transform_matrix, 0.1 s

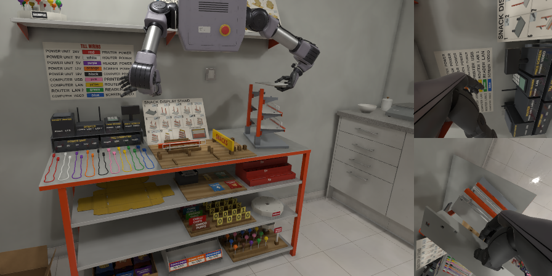R 386 -499 385, -4 99 -16, 4 -16 -99, 13, tips 17 32 124, 22 61 125, 5 60 124, -12 43 55, -28 40 51. L 235 435 354, 6 86 -51, -98 -6 -21, 96, tips 15 12 123, 26 -105 124, 5 -106 125, -16 -106 122, -40 -102 103. Base. Camera -1297 187 555, 95 -14 -29, -13 -99 2
right matrix: 0.998 0.042 -0.040 0.386 0.046 -0.158 0.986 -0.499 0.035 -0.987 -0.159 0.385; gripper: 0.013; thumb: 0.017 0.032 0.124; index: 0.022 0.061 0.125; middle: 0.005 0.060 0.124; ring: -0.012 0.043 0.055; little: -0.028 0.040 0.051
left matrix: 0.215 -0.975 0.055 0.235 -0.512 -0.064 0.857 0.435 -0.832 -0.212 -0.513 0.354; gripper: 0.096; thumb: 0.015 0.012 0.123; index: 0.026 -0.105 0.124; middle: 0.005 -0.106 0.125; ring: -0.016 -0.106 0.122; little: -0.040 -0.102 0.103
base: 0.000 0.000 0.000

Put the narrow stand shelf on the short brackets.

right matrix: 1.000 0.001 0.026 0.392 -0.026 -0.183 0.983 -0.490 0.005 -0.983 -0.182 0.355; gripper: 0.000; thumb: 0.022 0.073 0.101; index: 0.020 0.037 0.115; middle: 0.005 0.040 0.114; ring: -0.012 0.043 0.056
left matrix: 0.216 -0.975 0.055 0.235 -0.512 -0.065 0.857 0.435 -0.832 -0.213 -0.513 0.354
